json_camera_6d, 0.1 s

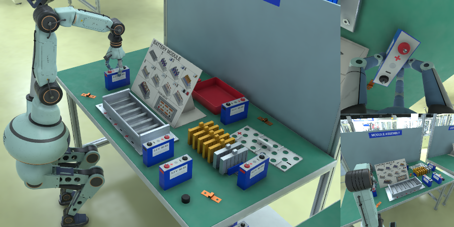R -289 -226 2235, -7 82 57, -54 -51 67, 28, tips 0 -35 147, 8 13 141, -8 13 140. Base. Camera 1153, 0 -83 -56
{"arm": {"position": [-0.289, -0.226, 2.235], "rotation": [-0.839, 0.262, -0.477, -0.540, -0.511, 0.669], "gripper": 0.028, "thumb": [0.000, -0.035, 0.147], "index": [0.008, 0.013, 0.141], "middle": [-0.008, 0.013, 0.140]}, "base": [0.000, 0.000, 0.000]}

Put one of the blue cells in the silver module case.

{"arm": {"position": [-0.288, -0.237, 2.223], "rotation": [-0.839, 0.263, -0.476, -0.540, -0.514, 0.667], "gripper": 0.013, "thumb": [0.000, 0.004, 0.128], "index": [0.003, -0.012, 0.130], "middle": [-0.003, -0.012, 0.130]}, "base": [0.000, 0.000, 0.000]}
